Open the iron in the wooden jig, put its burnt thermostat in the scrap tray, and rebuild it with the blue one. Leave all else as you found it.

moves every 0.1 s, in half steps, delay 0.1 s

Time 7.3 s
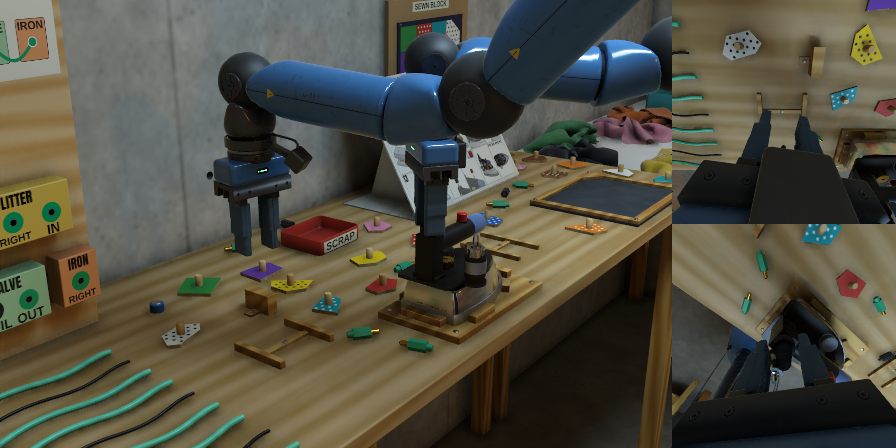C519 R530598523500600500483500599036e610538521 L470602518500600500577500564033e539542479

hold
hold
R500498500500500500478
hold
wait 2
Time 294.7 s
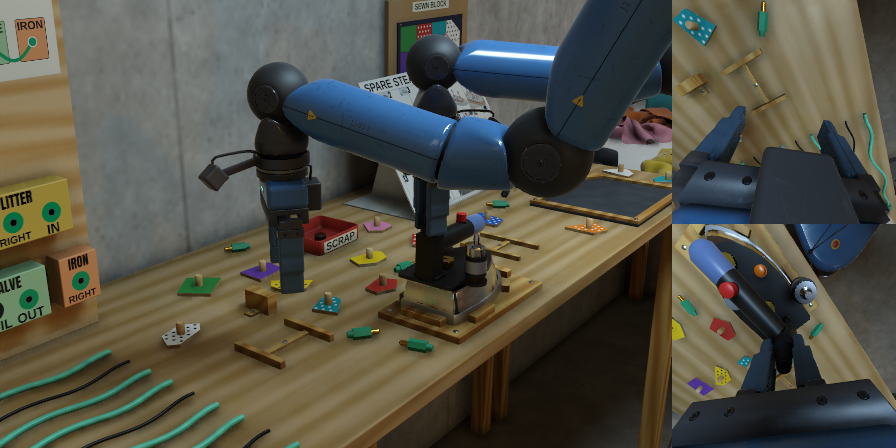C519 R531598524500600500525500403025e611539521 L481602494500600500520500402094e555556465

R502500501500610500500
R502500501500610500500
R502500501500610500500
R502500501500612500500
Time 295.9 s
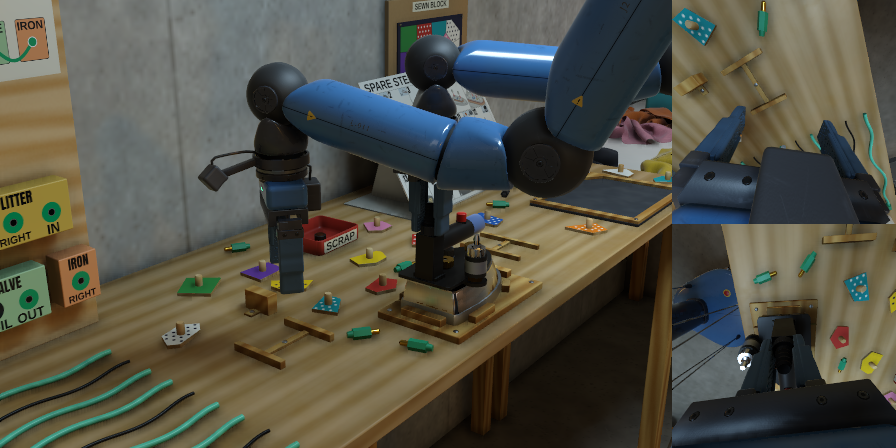C519 R531599523500600500422500563025e611539521 L481603494500600500520500402094e555556465

R502500501500602500510
R502500501500562500509
R502500501500522500500
hold
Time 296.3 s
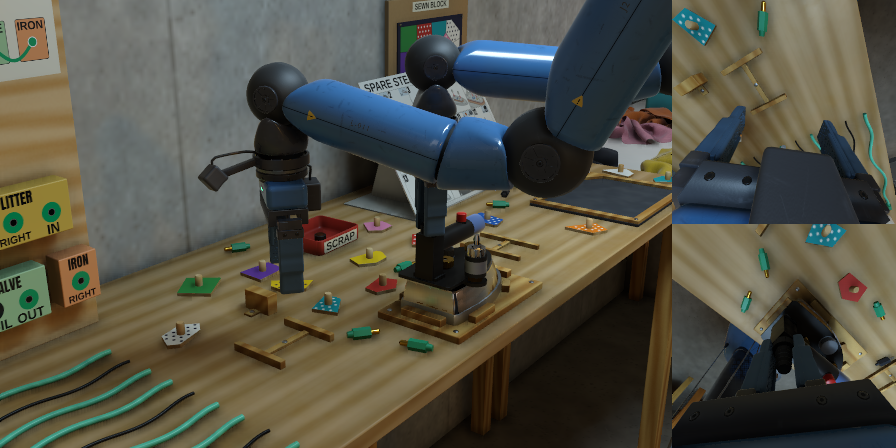C519 R531599524500600500480500598025e611539521 L481602494500600500520500402094e555556465

hold
hold
hold
hold
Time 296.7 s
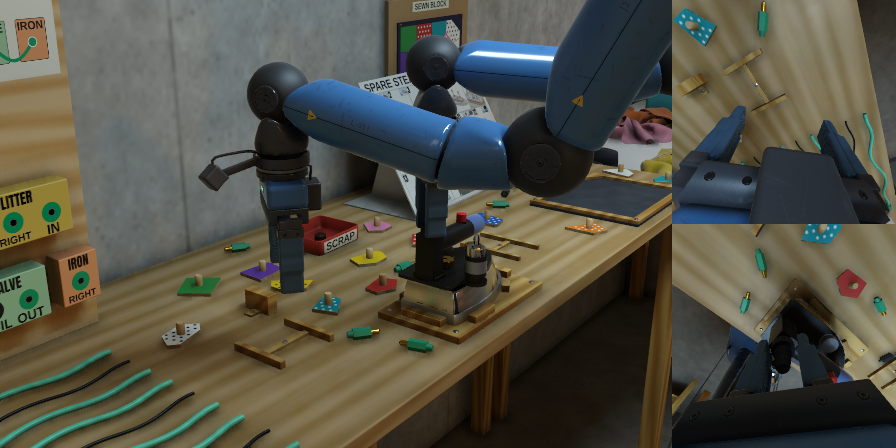C519 R531599524500600500482500598034e611539521 L481602494500600500520500402094e555556465

hold
hold
R499498497
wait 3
R502500501500454500500
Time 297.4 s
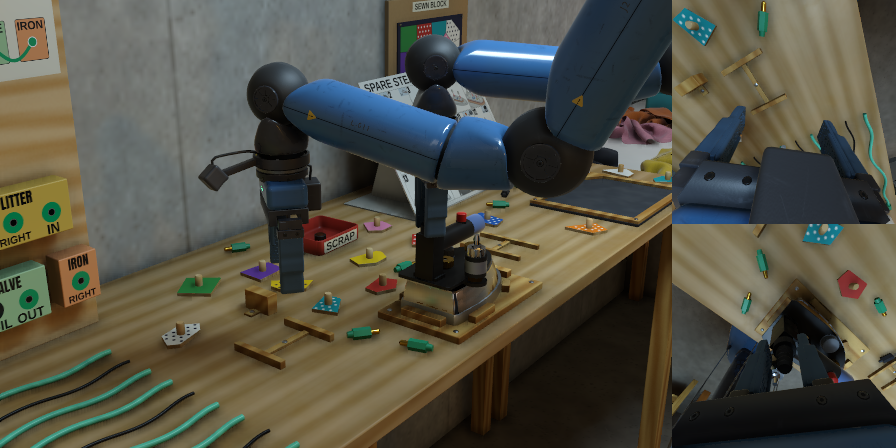C519 R531598523500600500482500598034e611539521 L481602494500600500520500402094e555556465

R502500501500408500500
R502500501500392500500
R500498500500390500500
R500498500500390500500
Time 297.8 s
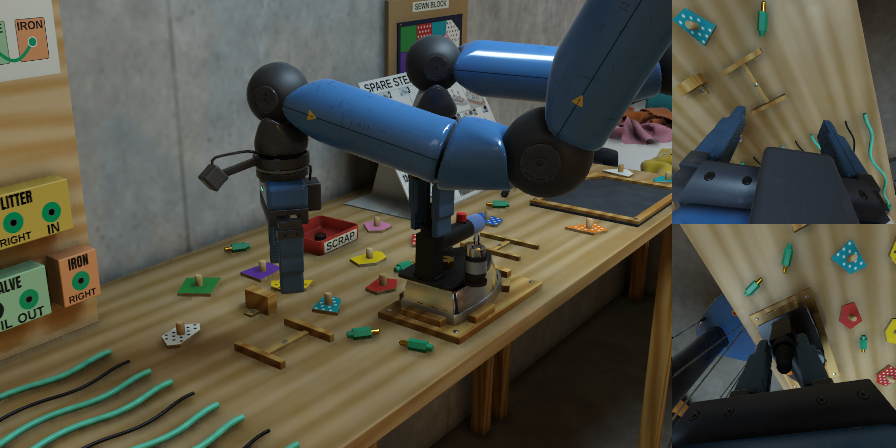C519 R531599524500600500433500575034e611539521 L481602494500600500520500402094e555556465

R500500500500390500500
R501500498500390500500
R501500498500390500500
R500500500500390500500
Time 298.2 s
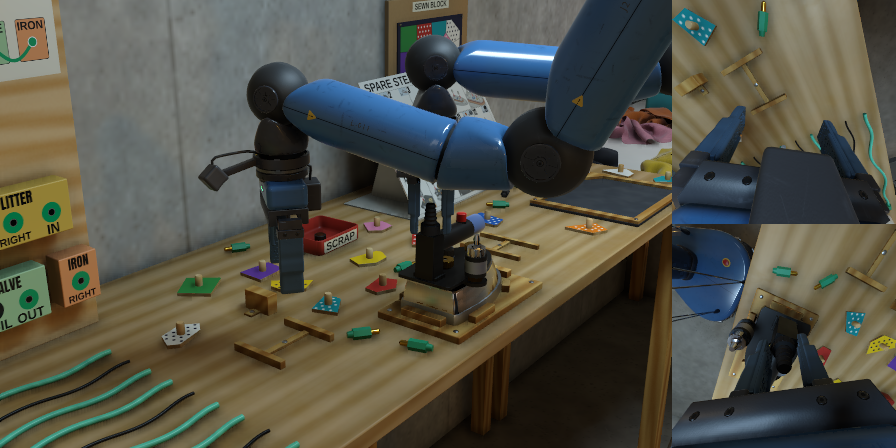C519 R531598523500600500400500500034e611539521 L481602494500600500520500402094e555556465

R500500500500390500500
R500498500500390500500
R500498500500390500500
R502500501500390500500
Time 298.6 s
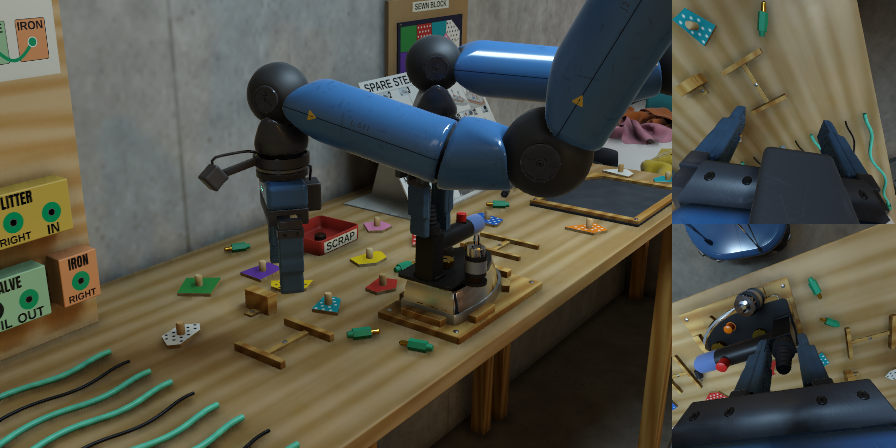C519 R531598523500600500433500426034e611539521 L481602494500600500520500402094e555556465

R502500501500390500500
R500500500500390500500
R500498500500390500500
R500498500500390500500
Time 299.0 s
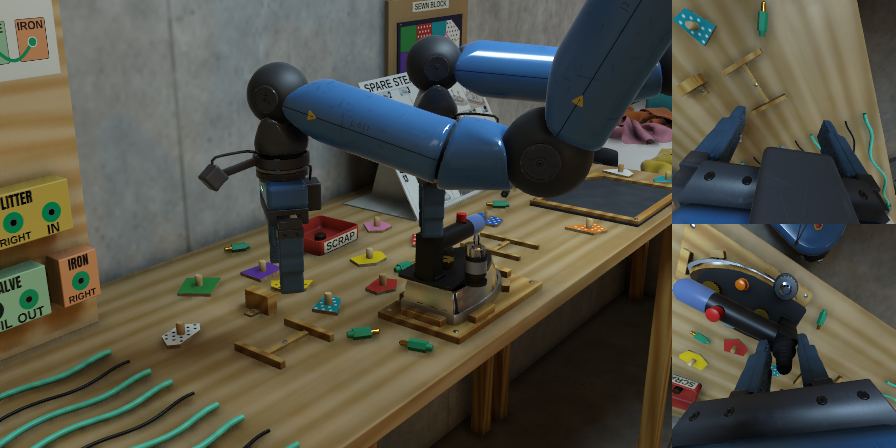C519 R531599524500600500510500401034e611539521 L481602494500600500520500402094e555556465

R500500500500390500500
R500500500500390500500
R501500498500390500500
R501500498500390500500
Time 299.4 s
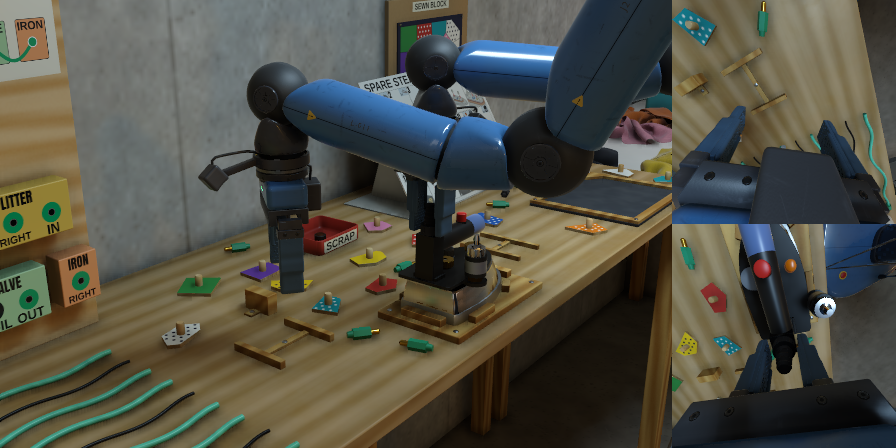C519 R531599524500600500581500441034e611539521 L481602494500600500520500402094e555556465

R500500500500390500500
R500498500500390500500
R502498501500390500500
R500500500500390500500
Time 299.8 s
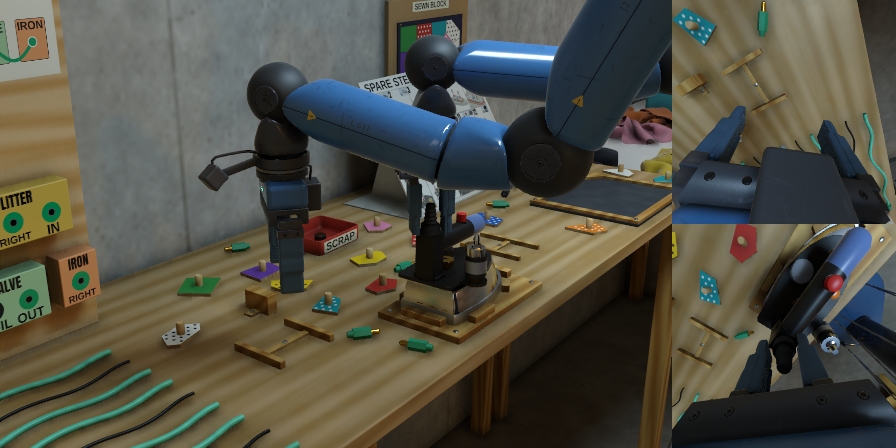C519 R531599523500600500598500520034e610539521 L481602494500600500520500402094e555556465

R500500500500390500484
R501500498500390500500
R501500498499404502500
R500500500499482502500
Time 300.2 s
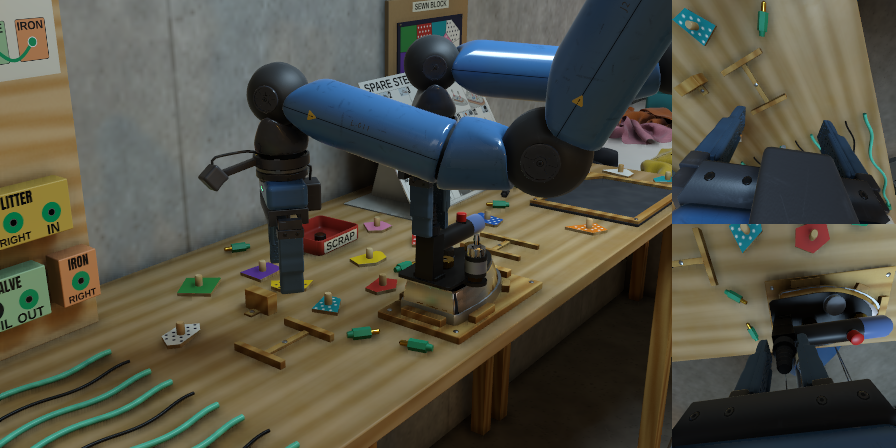C519 R531599523501600500550500586030e610539521 L481602494500600500520500402094e555556465

R500498500500566500500
R500498500500604500500
R500500500500610500500
R500500500500610500490
